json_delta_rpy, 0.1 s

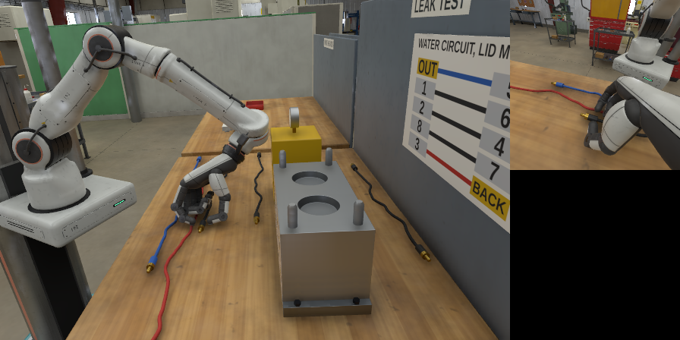R 548 60 3, 20 -45 -87, -91 -42 1, 14, tips 24 42 154, 24 92 157, 9 62 105, -14 57 94, -30 55 85. Base. Camera 1045 -530 464, -45 81 -38, 88 47 -6

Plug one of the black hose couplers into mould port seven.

{"arm": {"grip": 0.07, "thumb": {"thumb_x": 0.0, "thumb_y": 1.3, "thumb_z": 0.0}, "index": {"index_x": 0.1, "index_y": -1.3, "index_z": 0.1}}}
